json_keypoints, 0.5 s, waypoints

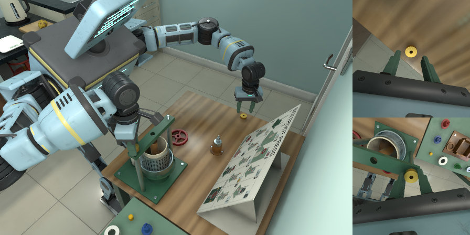R 453 -181 1021, 1 -1 -100, 55 -83 1, 28. L 590 381 811, 0 0 -100, -83 -56 0, 47. Base. Camera 830 -473 1578, -43 58 -69, 82 58 -3
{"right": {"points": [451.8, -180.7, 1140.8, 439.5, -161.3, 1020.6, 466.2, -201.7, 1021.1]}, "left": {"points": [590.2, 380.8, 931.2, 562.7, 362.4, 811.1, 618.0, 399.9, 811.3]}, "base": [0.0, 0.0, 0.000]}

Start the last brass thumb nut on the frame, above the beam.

{"right": {"points": [452.3, -180.4, 1139.6, 447.7, -172.6, 1019.5, 458.9, -189.6, 1019.7]}, "left": {"points": [589.9, 380.6, 895.3, 562.5, 362.2, 775.2, 617.9, 399.6, 775.4]}, "base": [-0.1, 0.1, 0.000]}
